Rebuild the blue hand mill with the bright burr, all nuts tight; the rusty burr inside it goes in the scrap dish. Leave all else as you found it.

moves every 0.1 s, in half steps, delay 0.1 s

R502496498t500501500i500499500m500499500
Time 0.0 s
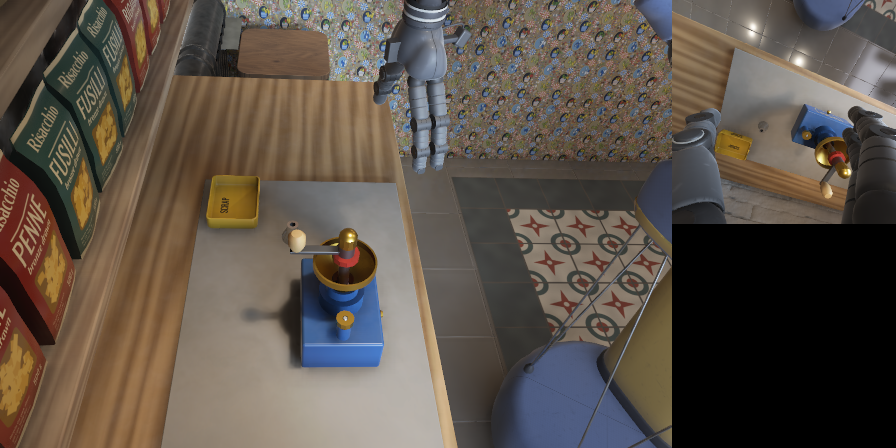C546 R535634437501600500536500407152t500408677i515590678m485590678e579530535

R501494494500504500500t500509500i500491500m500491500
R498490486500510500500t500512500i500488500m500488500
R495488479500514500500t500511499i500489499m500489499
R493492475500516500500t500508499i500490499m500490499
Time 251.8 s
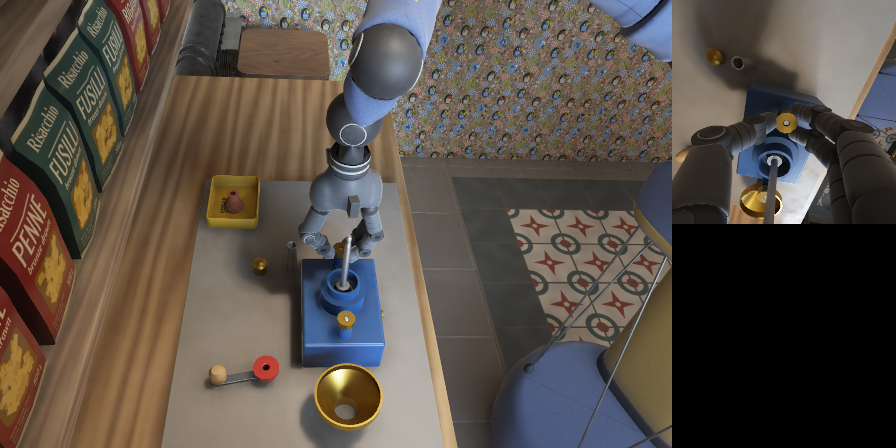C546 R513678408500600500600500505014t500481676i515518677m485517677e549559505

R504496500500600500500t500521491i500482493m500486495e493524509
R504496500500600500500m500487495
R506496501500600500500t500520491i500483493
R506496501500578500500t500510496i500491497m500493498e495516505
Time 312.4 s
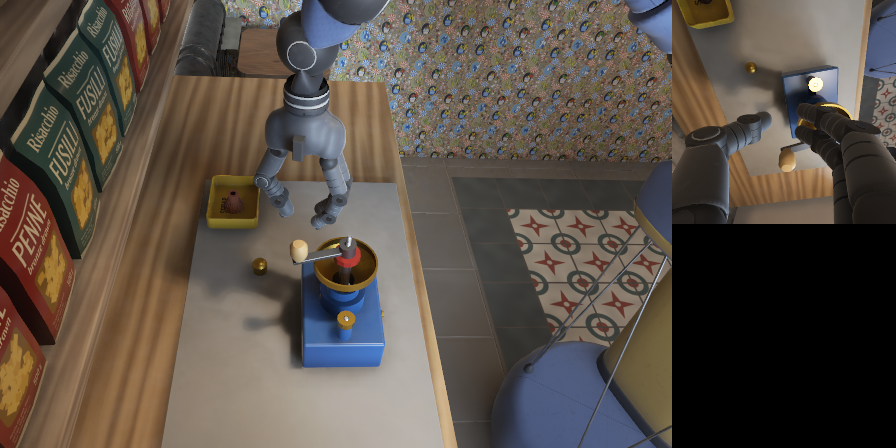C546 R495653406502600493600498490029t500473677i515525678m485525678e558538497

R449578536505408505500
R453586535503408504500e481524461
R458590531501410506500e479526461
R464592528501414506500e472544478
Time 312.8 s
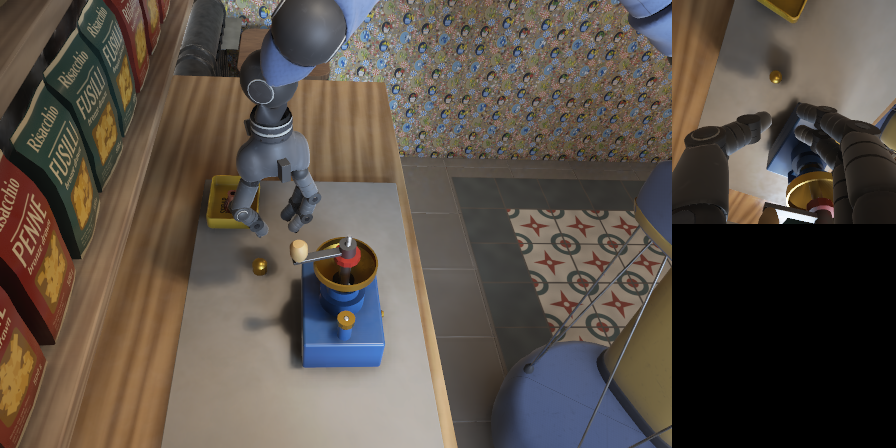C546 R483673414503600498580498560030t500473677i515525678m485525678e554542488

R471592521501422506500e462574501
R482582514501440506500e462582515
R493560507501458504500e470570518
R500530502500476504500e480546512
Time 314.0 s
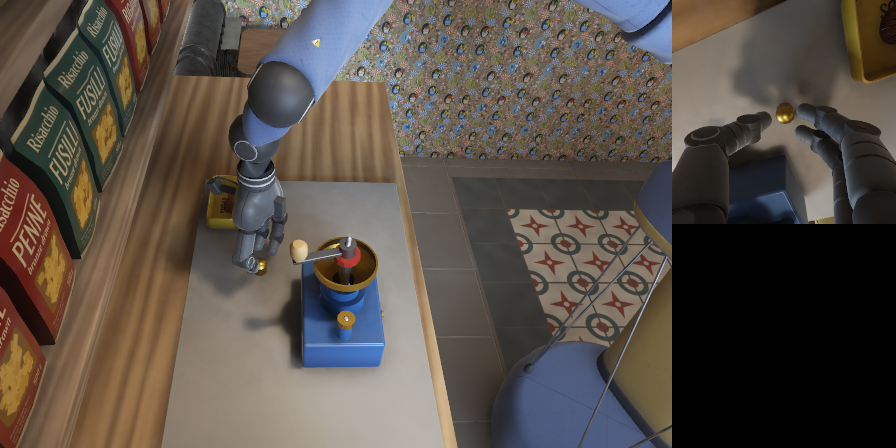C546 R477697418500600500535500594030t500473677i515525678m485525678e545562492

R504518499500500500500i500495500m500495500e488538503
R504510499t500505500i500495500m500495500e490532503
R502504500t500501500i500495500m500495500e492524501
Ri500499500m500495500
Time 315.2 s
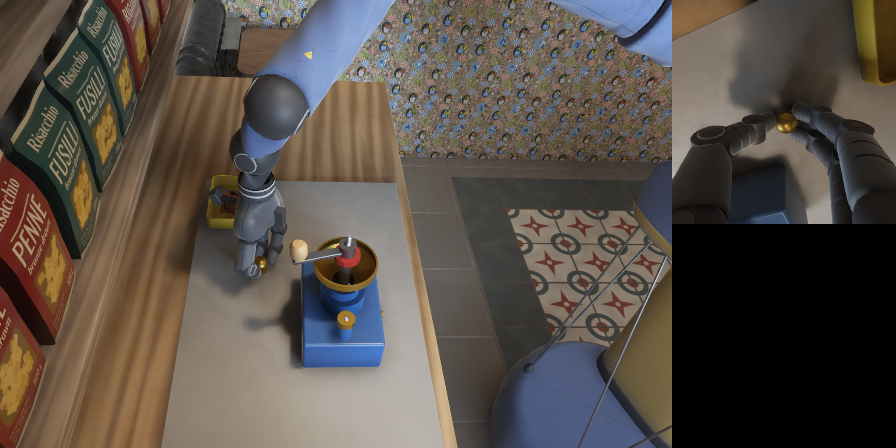C546 R477701418500600500533500594016t500480676i515519678m485519678e543569495

R513400492502458500500t500510497i500492497m500491497e509476507
R520392484502446500500t500512496i500491497m500490497e517450494
R527392477500442500500t500513495i500490496m500489496e522434487
R535398474500438500500t500514495i500489496m500488496
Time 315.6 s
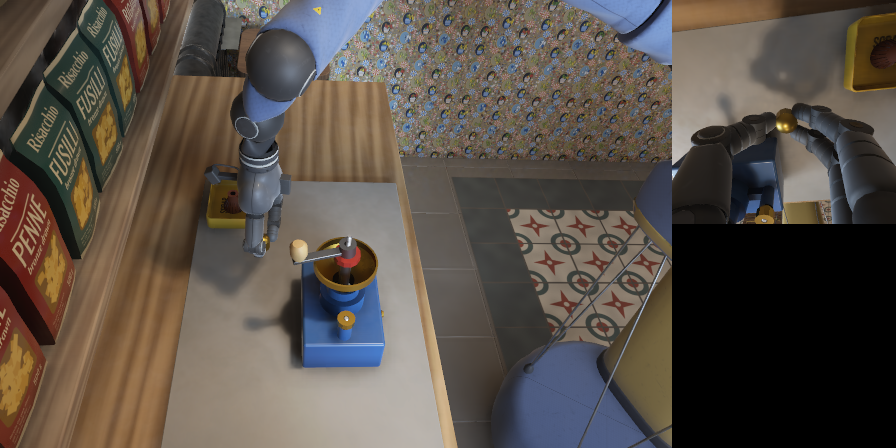C546 R480680416500600500501500600016t500480676i515519678m485519678e548559498

R542400471502436500500
R551408464502436498500
R555414458502436498500
R562422453500436498500
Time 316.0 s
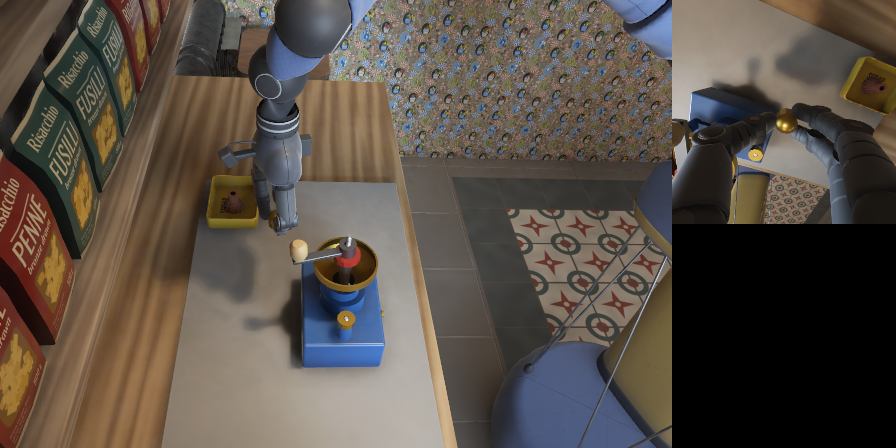C546 R488662411500600500462500592016t500480676i515518678m485519678e552548496

R569428450500436500500
R573438447500440500500
R577446445500444498500e524454471
R573460445500452498500e520462468
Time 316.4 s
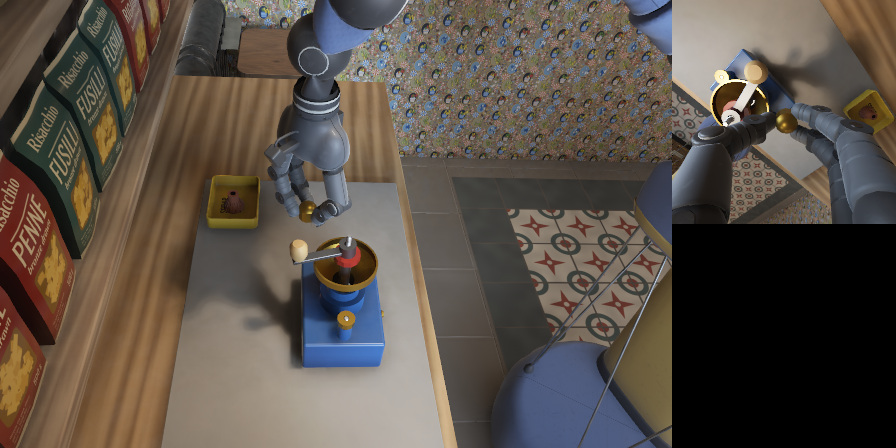C546 R503646400499600500421500562016t500480676i515518678m485519678e560534491

R566474452500462498500
R544496467500476500500
R522508485500488500500
R509510495
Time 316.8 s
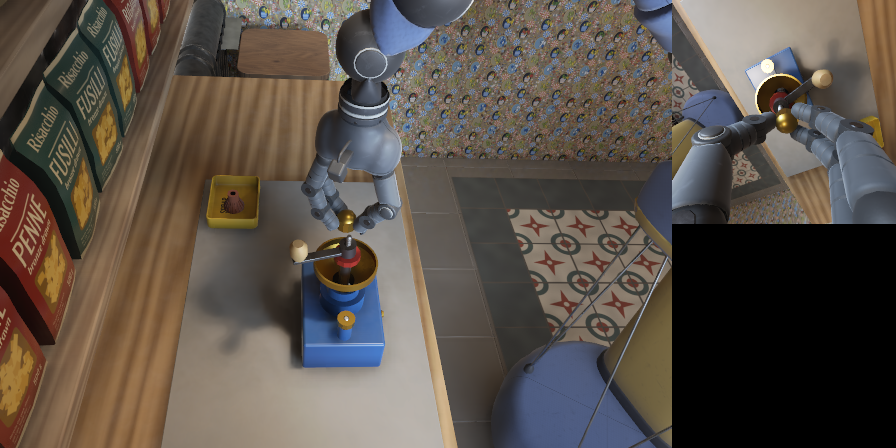C546 R514642391500600500409500542016t500480676i515518678m485519678e562530488

hold
hold
hold
hold
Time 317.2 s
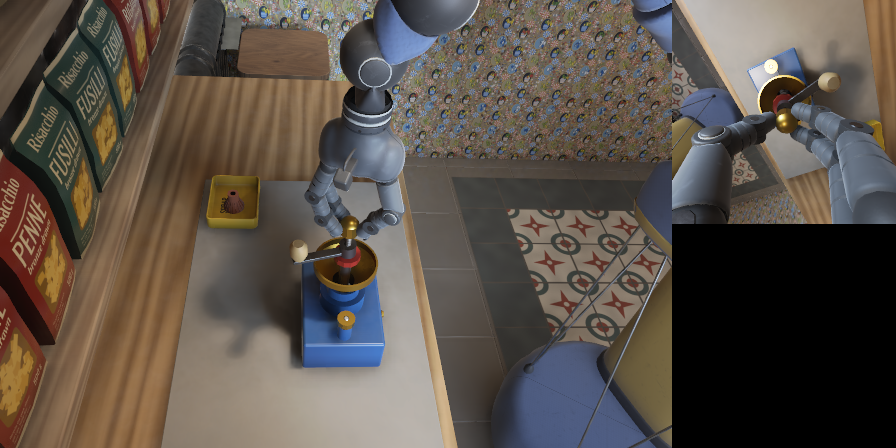C546 R515644391500600500409500540016t500480676i515518678m485519678e562530487

hold
R504498500500500502500
R506500499501500504500
R506502499
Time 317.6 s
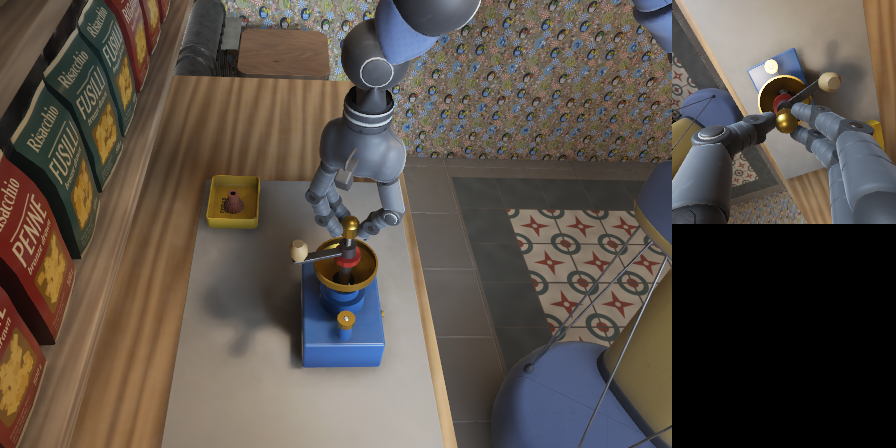C546 R515644391499600500409499540016t500480676i515518678m485519678e562530487

R504504499
R502506498
R502508498
R502508498
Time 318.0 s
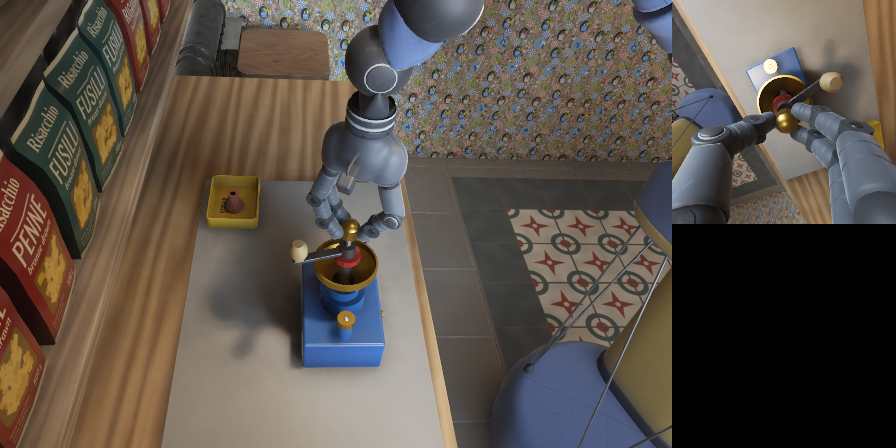C546 R515646391498600501409498540016t500480676i515518678m485519678e561531487

R504506500
hold
hold
hold
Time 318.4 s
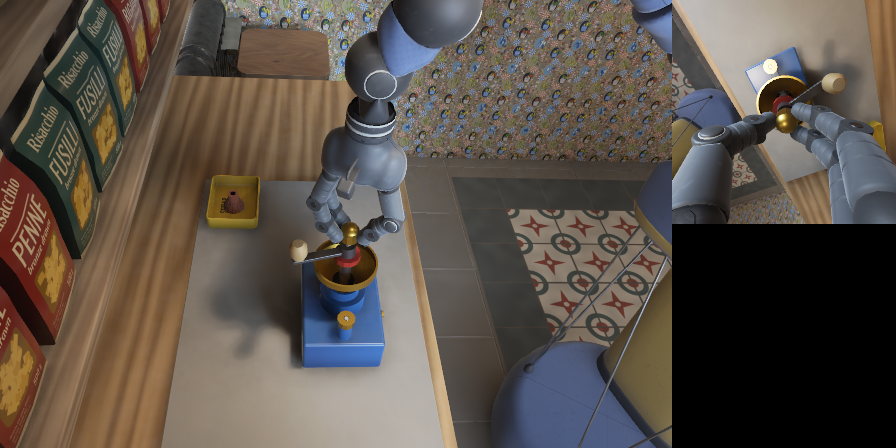C546 R515648391498600500409498540016t500480676i515518678m485519678e561532487

R502504500500500498500t500524489i500481491m500480491
R502510500499506496500t500533482i500474487m500473487
R500508498499542496500t500528486i500478490m500477490
R500502498500580498500t500522490i500483493m500482493
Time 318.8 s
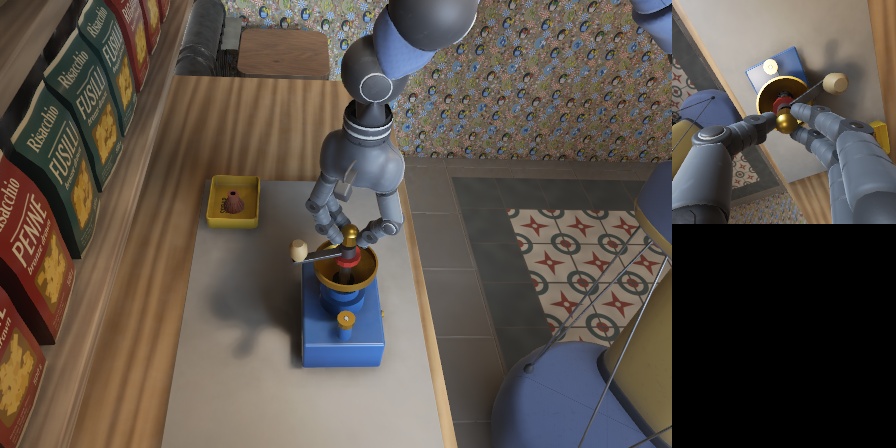C546 R515649391500600500410500544014t500481676i515517677m485518677e560533487

R500500498500602500500t500517493i500487495m500486495e481530504
R500496500500606500500t500515494i500489496m500488495
R500496500500604500500t500515494i500490496
R500498500500602500500t500514495i500490497m500489496
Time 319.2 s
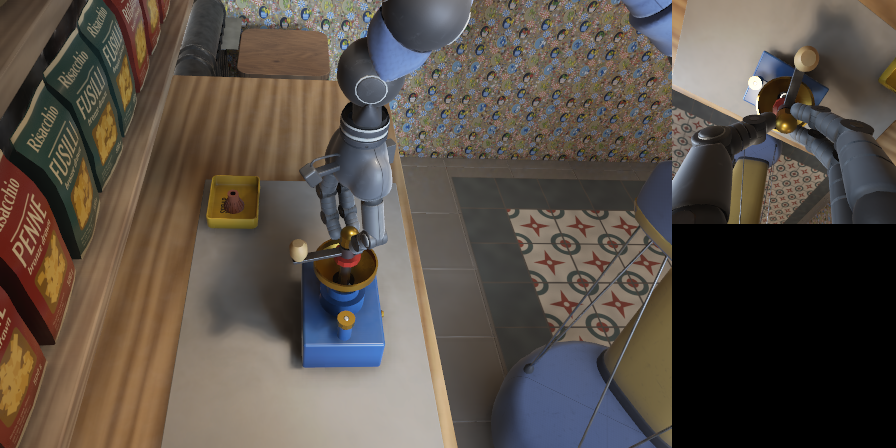C546 R514649391500600500461500592015t500480676i515517677m485518677e557538489

R502498500500602500500t500514495i500491497e485526504
R502496500500602500500
R502498500502600500500t500513495i500492497m500490497
R502498500500600500500t500512495i500493497m500491497
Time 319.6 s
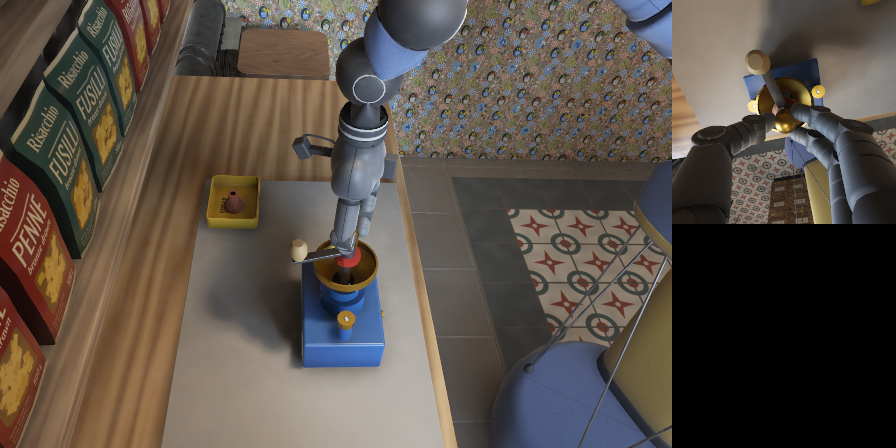C546 R514649391500600500533500594015t500480676i515517677m485518677e554543490

R502498500500600500500t500511496i500494498m500492497e488524503
R502498500500600500500
R502498500500600500500
R502498500500598500500e496506500
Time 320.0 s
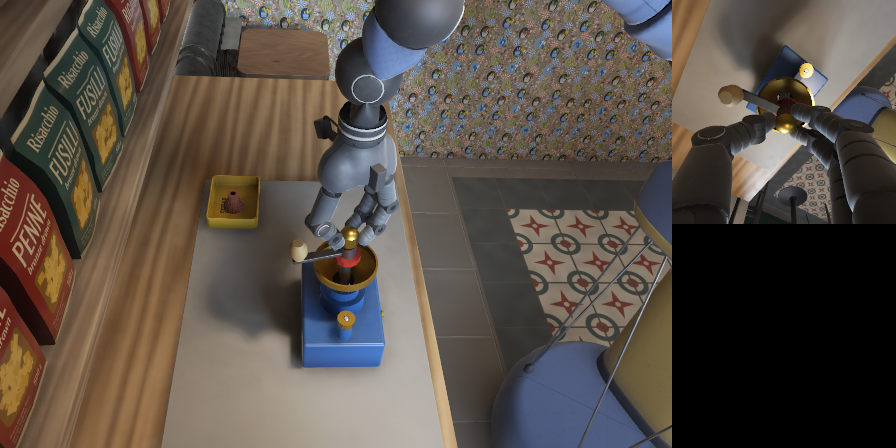C546 R514650391500600500587500549016t500480676i515518677m485518677e552548491

R504498500500596498500m500491497e505488495
R504498500500594500500
R504498500500592500500
R504498500500592500500e492518501
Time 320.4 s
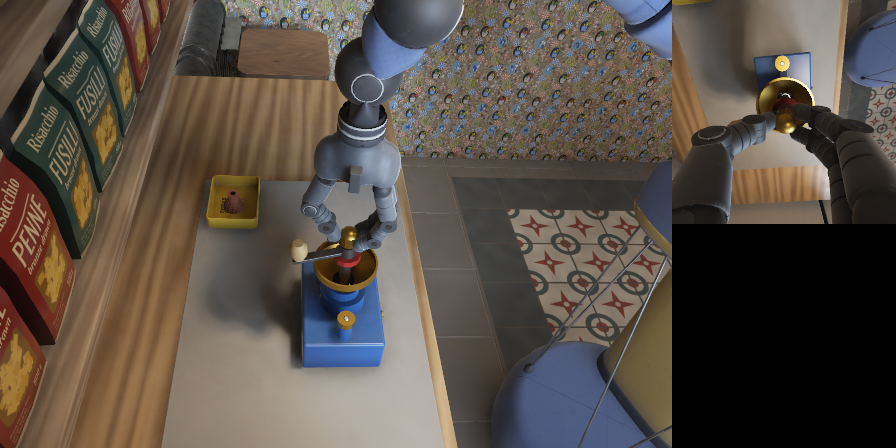C546 R514650391500600500597500474016t500480676i515518677m485519677e551549492

R504498500500592500500e505490495
R504498499500592500500e505490495
R504498499500592500500
R504498499500592500500e490520503
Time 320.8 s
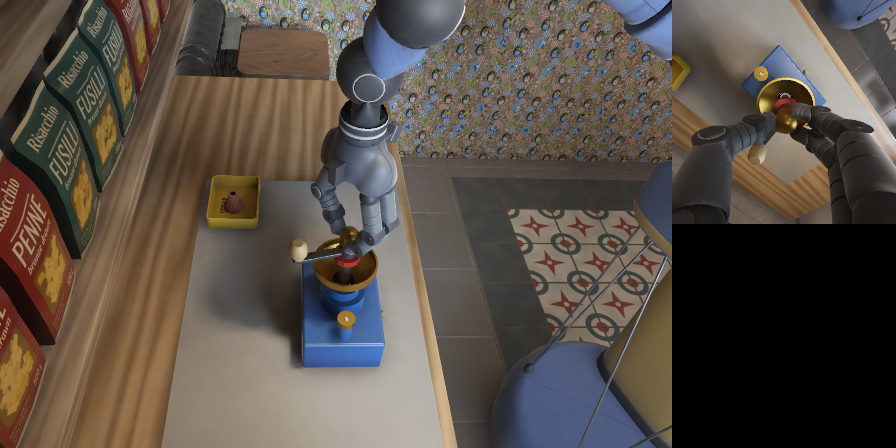C546 R514650392500600500566500425016t500480676i515518677m485518677e552548492

R504498499500592500500e500496498
R504498499500592500500e504490497
R504498499500596500500
R502498498498598500500e492520503
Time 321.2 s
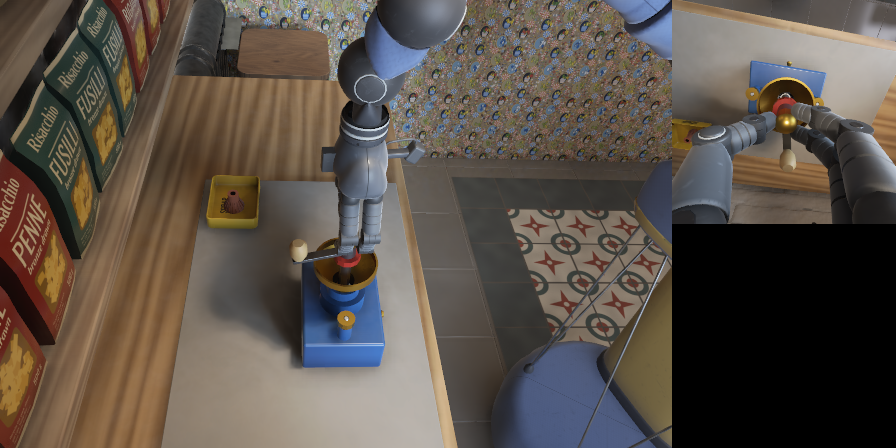C546 R514650392500600500497500400016t500480676i515518677m485519677e551548492

R502498498498596500500e496508501
R502498498500594500500e504490497
R502498498500596500500
R502498496500598500500e494514501
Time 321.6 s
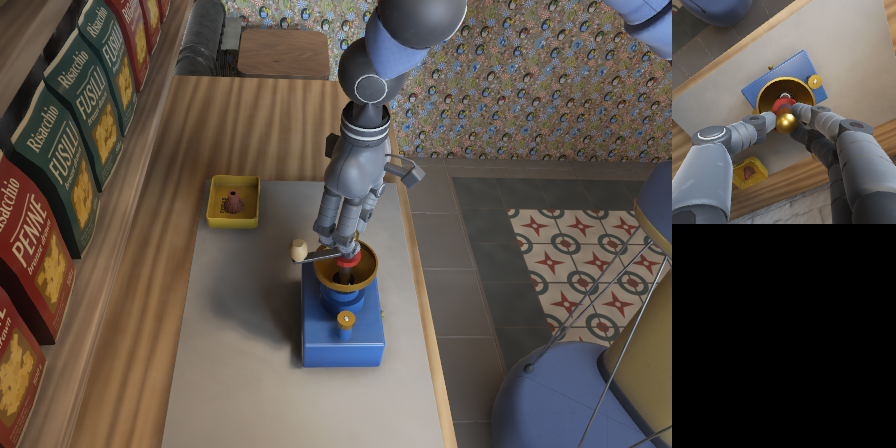C546 R515650391500600500434500425016t500480676i515518677m485519677e552548492

R502498498500584500500t500506498i500496499m500495499
R502498498500548500500t500501500i500499500m500499500e498500498
R500498500500502500500t500499500i500501500m500501500
R502498500500450500500t500498500i500503500m500503500e508482497
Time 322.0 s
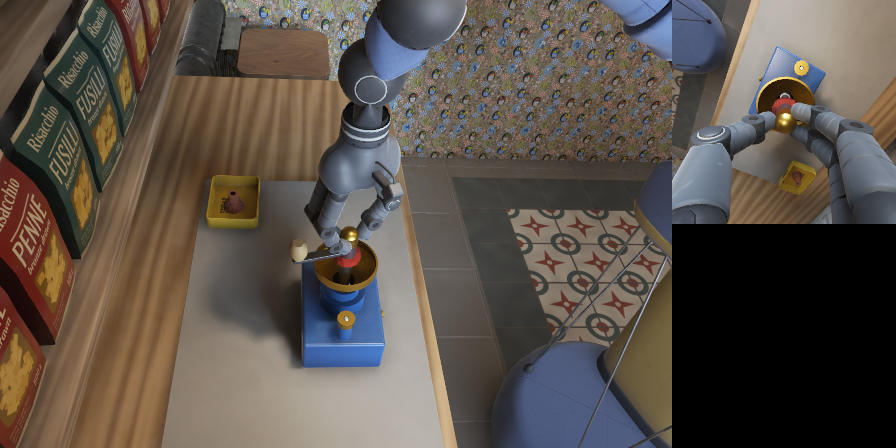C546 R515650391500600500410500455018t500478677i515518678m485519678e551549492

R502498502500414500500t500497500i500504500m500504500
R502496500500400502500i500504500m500504500e511480495
R502498500500400502500
R502496498500400500500m500501500e509480491
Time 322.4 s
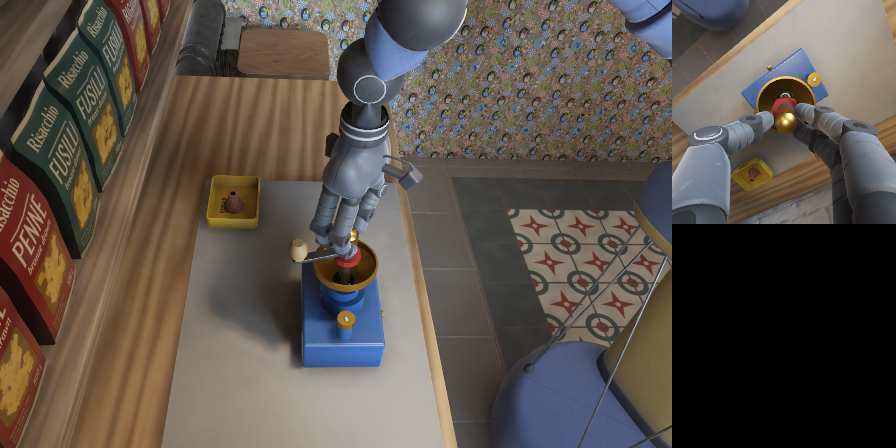C546 R514650392500600500459500409025t500475677i515523678m485523678e554544491

R500496500500400500500t500499499i500501500m500501500
R500496498500400500500i500501500e511478489
R500498498500400500500t500499500i500501500m500501500
R502496496500400502500
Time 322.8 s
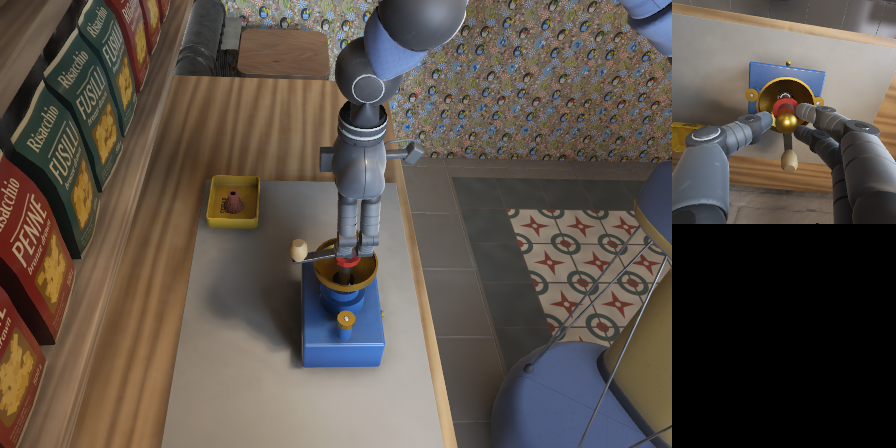C546 R514650392501600500530500404027t500474676i515524678m485524678e556539489

R502498498500400502500e511480489
R502498500500400502500i500501500
R502496496500398500500e514476484
R502496496502396500500
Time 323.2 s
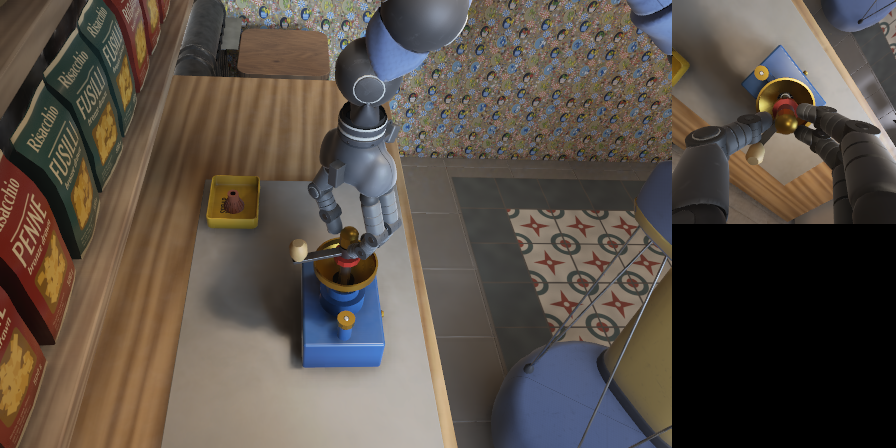C546 R514650392500600500581500441028t500474677i515525678m485524678e559535488

R502496496502396502500
R502498498500396500500e514476484
R502498498500396500500
R502498498500396500500e519472480
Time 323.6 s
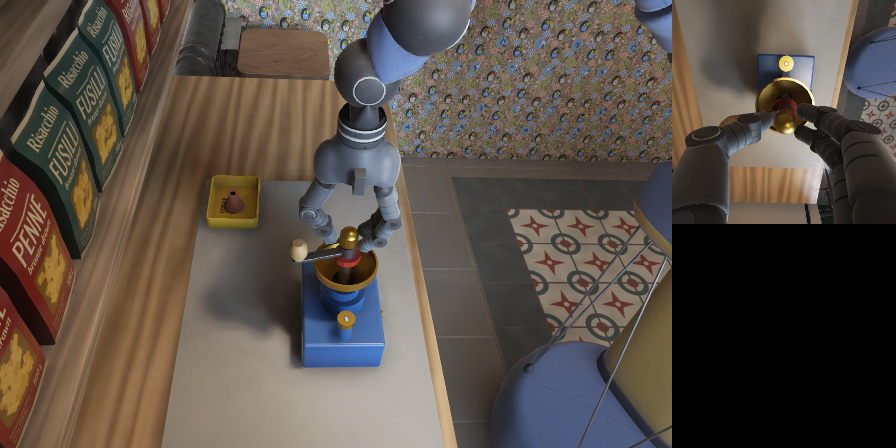C546 R514650391501600500599499512028t500474677i515525678m485524678e562529485

R504498497500396500500
R504496497500396502500
R504496499500396502500e519474480
R504496499500396500500
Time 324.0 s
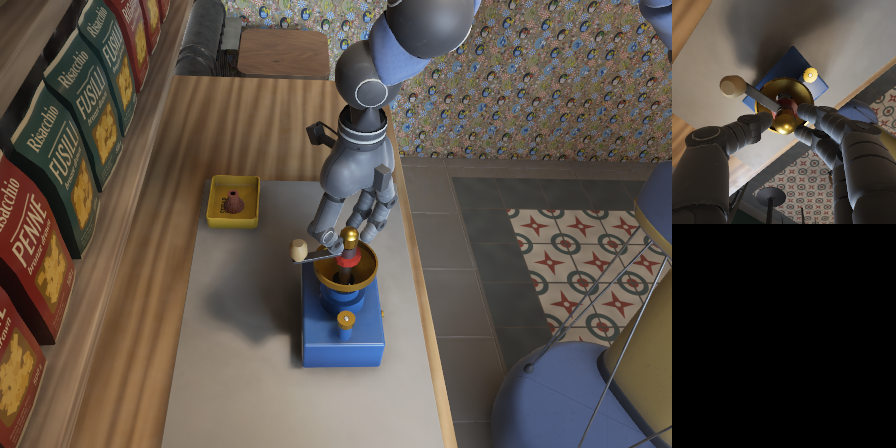C546 R514650391500600500564500577028t500474677i515525678m485524678e567523481

R504498499500396500500e521474474
R504498499500394500500
R504496499500392500500
R504496499500394500500
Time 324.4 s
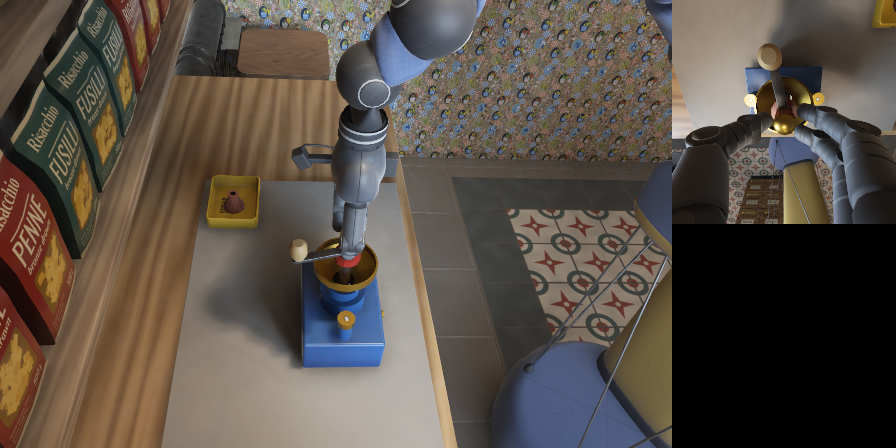C546 R514650391500600500493500600028t500474677i515525678m485524678e572516476

R504498499500396500500e512488485
R506498501500398500500t500505500i500496500m500496500e502498496
R504498502500400500500e496504503
R504496500500410500500t500505500i500496500m500496500e494504501
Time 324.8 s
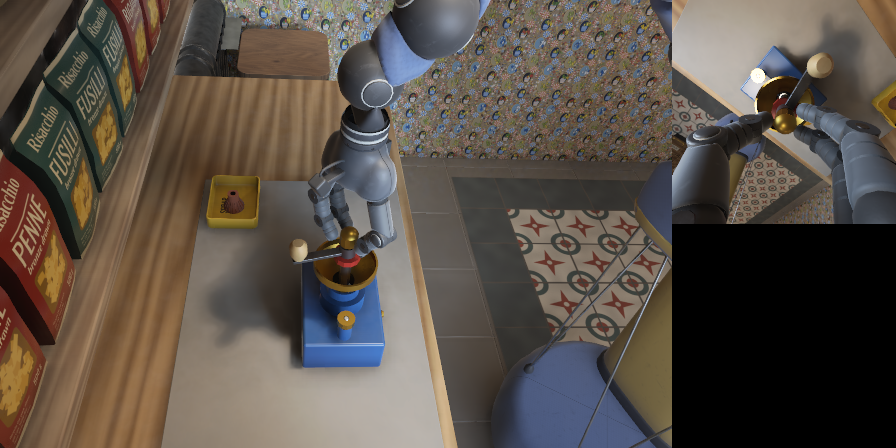C546 R515650391500600500421500561023t500477677i515523678m485522678e576513473

R502496498500444500500t500501499i500501500m500501500
Rt500512496i500493498m500493498
R502498500t500523490i500484494m500484494
Rt500533483i500476490m500476490
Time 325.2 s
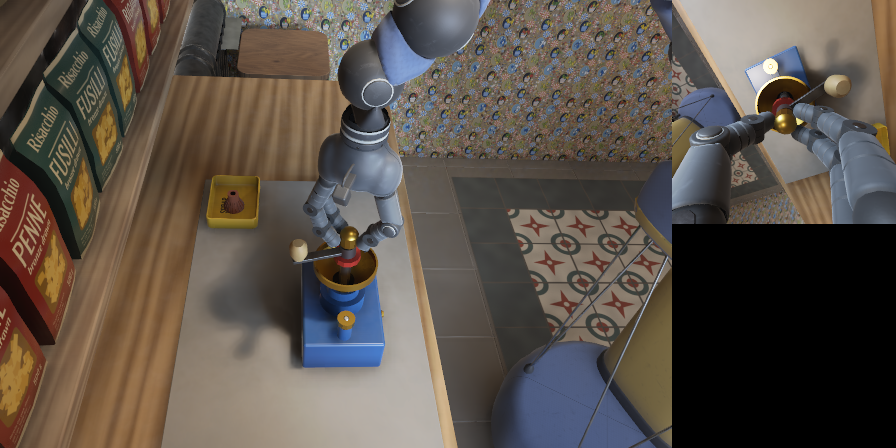C546 R515650391500600500408500540016t500480676i515519677m485518677e576512473

R500496500500510500500e485516510
R500496498500546500500t500529485i500480492m500480492e457550539
R500496498500584500500t500527487i500482493m500482493
R500496498500604500500t500526488m500483493
